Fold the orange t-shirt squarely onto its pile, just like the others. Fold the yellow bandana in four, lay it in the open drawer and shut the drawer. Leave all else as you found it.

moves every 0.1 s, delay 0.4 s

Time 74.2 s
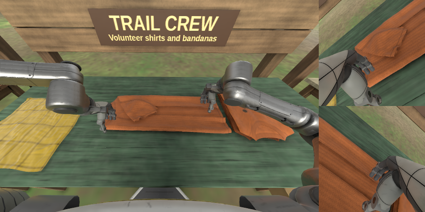C548 R563607344499598479502521598065t512510634i525592635m507591635r489592631e636579285 L442607318499598479498479402065t512490634i525409636m507408636r489408631e362521287 E500548

hold
hold
hold
hold
R495498501501498500500t501504500i500496500m500497500r500497500 L499499499501498500500t501497500i500502500m500503500r500503500
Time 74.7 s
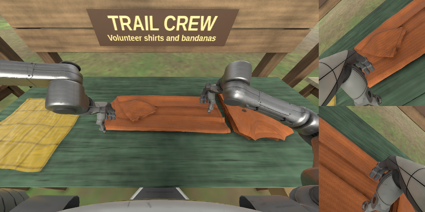C548 R562607344499598479502521598065t512510634i525592635m507591635r489592631e636579286 L442607318500598479498479402065t512490634i525409636m507408636r489408631e361521286 E500548

R489496504501496500500t501505500i500494500m500495500r500495500 L499499500501496500500t501495500i500504500m500505500r500505500
R482495507502493501500t501505500m500495500r500495500 L498499501502494501500t501495500i500504500m500505500r500505500
R476494510502491501500t501504500i500495500m500495500r500495500 L497498501502492501500t501496500i500505500m500505500r500505500
R471493512503489501500t500509499i499495500m500497499 L496498501503490501500t500497500i500502500m500502500
R467492513503488501500t500500501i500499500m500499500r500499500 L496498501503489501500t501485498i499508499m500505499
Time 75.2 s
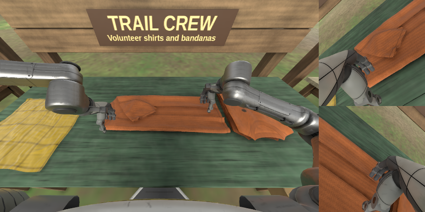C548 R561607345500598480500520598061t512512634i525590635m507590636r489590631e634579288 L441607318500598480500480402062t512488634i525410636m507410636r489409631e361521286 E500548

R465492513504487502500t500502500i500498500m500499500r500499500 L496499501504489502500t500499500i500502500m500501500
R465493513504487502500t500498500i500501500 L496499501504489502500
R465494512504487502500 L496499502503488502500t499506501
R465495512504487502500t500499500 L496499502503488501500
R465495512504487502500m500501500 L496499502504488501500
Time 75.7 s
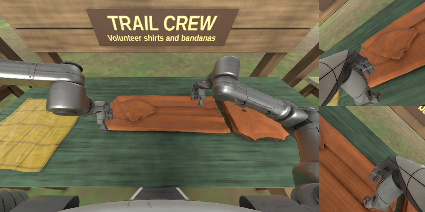C548 R547604351502599484482516597049t513518634i525583635m506584635r489585631e625581299 L440606319502599484516484403043t514477633i525418635m507417635r489415631e363521289 E500548

R465495511504487502500 L497499501504488502500
R465496511504487502500 L497498501503488502500
R465497511503487502500 L497498502503489502500
R465497510503487502500 L497499502504489501500
R465498509504487502500 L498500501504488501500e509501513
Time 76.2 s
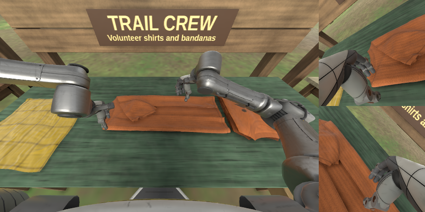C548 R528601359502600491459509591050t513518634i525584635m506584635r489584631e613582309 L437606321502600491537491408050t513482634i525417636m507416636r489415631e366522294 E500548

R465498508504487502500 L498500501503488502500
R466499507504487502500 L498499502503488502500
R466499508503487502500 L498499502502488501500
R465500508501488501500 L498500502501487501500
R464500508501488501500 L498500502500487501500
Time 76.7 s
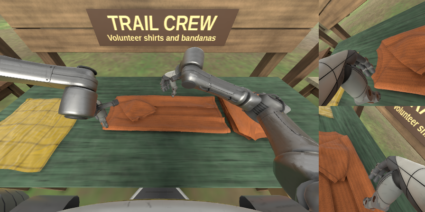C548 R512600365502600496440504580050t513518634i525584635m506584635r489584631e603581316 L436606322502600497554497416050t513482634i525417636m507416636r489415631e369523298 E500548

R464501507501488501500 L498501502500487500500
R465502507500488501500 L498501503500487500500
R465502507500488500500 L498501502500487500500
R465503507501489500500 L498501502500487500500
R465504506501489501500 L499502502500487500500e509498508
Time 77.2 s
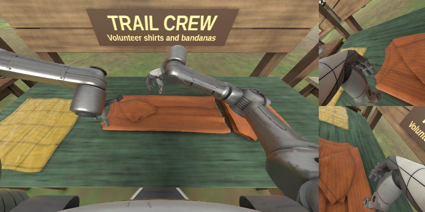C548 R491600370500600500422500562050t513518634i525584635m506584635r489584631e586580323 L434606324500600500573500432050t513482634i525417636m507416636r489415631e375525305 E500548

R465505505500488501500 L499502503500487501500e511493509
R466505506500488501500 L499502503500487501500
R465506506501488501500 L499503502500487500500e510496507
R464507505501488501500 L498504502500487500500e509493506
R464507505501488501500 L498503503500487500500e507496505
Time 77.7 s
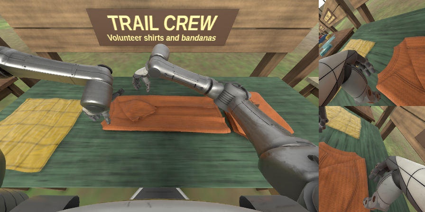C548 R472603374501600500410501544050t513518634i525584635m506584635r489584631e570577328 L433608326500600500587500452050t513482634i525417636m507416636r489415631e379525308 E500548

R465508505501489500500 L499503502500487500500
R464508504501489500500 L499503502500487500500
R464509503500489501500 L499504503500487500500e506501505
R468509503500489501500 L499504502500488500500e509494505
R473507502501491501500 L501502502500490500500
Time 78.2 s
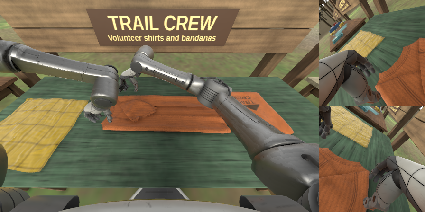C548 R455606377500600499403500525050t513518634i525584635m506584635r489584631e554573330 L432610327500600500596500471050t513482634i525417636m507416636r489415631e382523310 E500548

R480505501501493500500 L501501501500492500500
R486503500501495500500e472487493 L500501500500494500500
R493501499e485491496
Re494497498
L502499499
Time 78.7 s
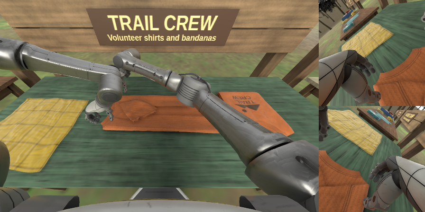C548 R438611380500600499400500506050t513518634i525584635m506584635r489584631e531568327 L431612329500600500600500493050t513482634i525417636m507416636r489415631e385523313 E500548

hold
hold
hold
hold
R502499497
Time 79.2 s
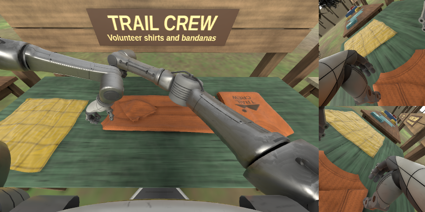C548 R433612381500600500400500502050t513518634i525584635m506584635r489584631e525565326 L431613329500600500600500498050t513482634i525417636m507416636r489415631e385524313 E500548

hold
hold
hold
R502500498 L502501499
R503502497e501497501 L503503499
R504505496e504497502 L503505499
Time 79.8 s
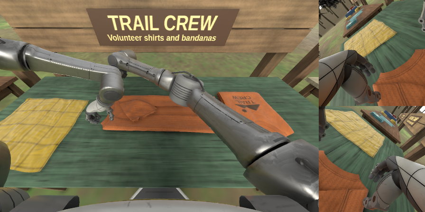C548 R433613380500600500400500502050t513518634i525584635m506584635r489584631e525565326 L431613329500600500600500498050t513482634i525417636m507416636r489415631e385524313 E500548

R505507495e505500502 L504507499
R505510495e505505500 L504510499
R505511494 L505511499
R504511496 L504512499
R503511497 L503512499
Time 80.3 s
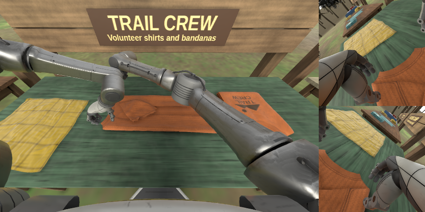C548 R434615379500600500400500502050t513518634i525584635m506584635r489584631e528565327 L432615329500600500600500498050t513482634i525417636m507416636r489415631e386525314 E500548

R502512498 L501512499
R502512498 L501512499
R502511498 L501511499
R501509498 L501509499
R501507498 L501507499
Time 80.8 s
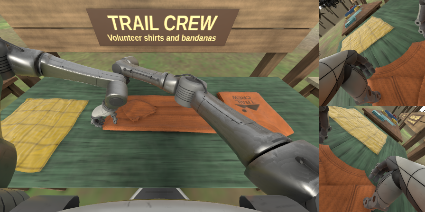C548 R435621378500600500400500502050t513518634i525584635m506584635r489584631e530568327 L433621329500600500600500498050t513482634i525417636m507416636r489415631e388529317 E500548

R501504498 L501505499
R501502498
hold
hold
R502501499t500502500i500499500m500498500r500498500 L502502499t500498500i500502500m500502500r500502500
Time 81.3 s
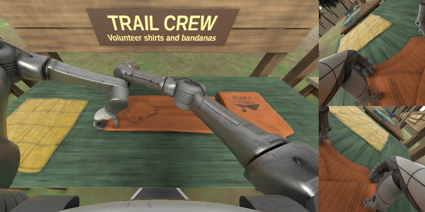C548 R436626378500600500400500502050t513518634i525584635m506584635r489584631e530572326 L434626329500600500600500498050t513482634i525417636m507416636r489415631e389533318 E500548

R504501499t501505500i500496500m500495500r500495500 L503502499t501495500i500506500m500506500r500505500
R505501499r500495500 L504502500r500505500
R505501499t501504500i500495500m500495500r500495500 L504502500t501496500i500506500m500506500r500505500
R504501499t501503500i500496500m500495500r500495500 L504502500t501496500i500506500m500506500r500505500
R504501499t500503500i500496500m500495500r500495500 L504502499t501496500i500506500m500506500r500505500
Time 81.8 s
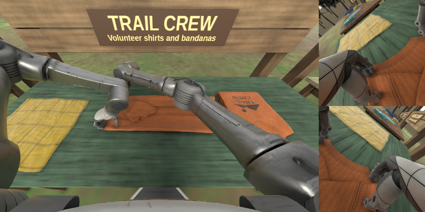C548 R436626378501600500400501502049t513518634i525583635m506583635r489583631e529572326 L434626330500600500600500498048t513481634i525417636m507417636r489416631e389533318 E500548

R504501498t500503500i500496500m500495500r500495500 L504502499i500507499m500506499r500505500
R504501499i500496500m500495500r500495500 L504502500t501496500i499507499m500506499r500505500
R505501499t500503501i500496500m500495500r500495500 L504502500i499506500m500505500r500505500
R505501499i500496500m500495500r500495500 L504502500t501497500i500505500m500504500r500505500
R505501499t500503501i500496500m500494500r500495500 L504502499t500497500i500505500m500505500r500506500
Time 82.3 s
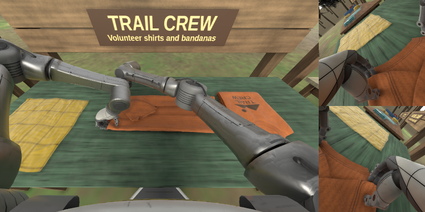C548 R437626378500600500400500502036t514524634i525576635m506575635r489575631e531572327 L435626330500600500600500498034t514475634i525425636m507427636r489425631e390534319 E500548

R504502499t501504500i500496500m500494500r500495500 L504502499t501497501i500506500m500505500r500506500
R504502499t501505500i500495500m500494500r500494500 L504502499t500497501i500506500m500505500r500506500
R505502499i500495500m500494499r500494500 L505502500t501496500i500507499m500505500r500506500
R505502499t501504500i500495500m500494499r500494500 L505502500t501495500i500508499m500505500r500506500
R505502499t501505500i500495500m500494500r500494499 L504502500t501495500i500507499m500506500r500506500
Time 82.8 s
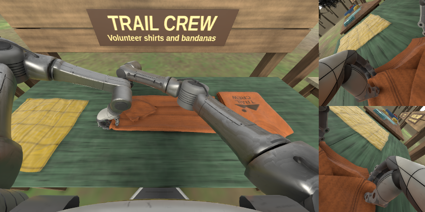C548 R439626378500600500400500502023t515530634i525570635m506568636r489567632e533573327 L437626330500600500600500498022t515471634i525432636m507434635r489433632e392534320 E500548

Ri500495500m500495500r500493499 L503502499t501496500i499507499m500506499r500506500
Rt501504500i500494500m500495500r500494499 Lt501495500i499507499m500507499r500506499
Rt501505500i500494499m500494499r500494500 Lt501494500m500507499r500506499
Rt501506500i500493499m500494499r500494500 Lt500499500i500506499m499507499
Rt500501499i500493499 Li500506499m499502499r500502500
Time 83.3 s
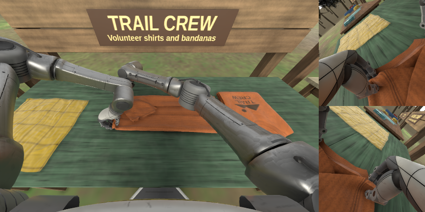C548 R440626378500600500400500502010t516535634i525564636m507559636r489559632e535573327 L438626330500600500600500498009t516465634i526440636m507441636r489442632e393534321 E500548

Rt500501499i500493499 Lt501489497i499505498m499505497
Ri499493498 Lt503473491i496511495m499509495
Rt502518495i497492496m499495497 L501502499500500501500t505461482i495518490m499513493
Rt504533488i496486493m499492495 Lt506458480i495521489m499514493
Rt506543479i495480489m499488493 Lt505460480
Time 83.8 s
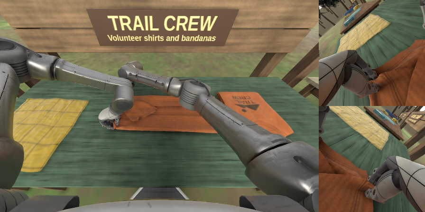C548 R440626378500600500400500501004t516535635i526557636m507554636r489553633e535573327 L438626330500600500600500498005t516465635i526445636m506444637r489448632e393534321 E500548

Rt505540480 Lt505461480
Rt505539480 Lt505460480i495522489
Rt505538481r500499499 Lt505461480
Rt505537481m502488493 Lt505460480
Rt505537481 Lt505460480m500515492
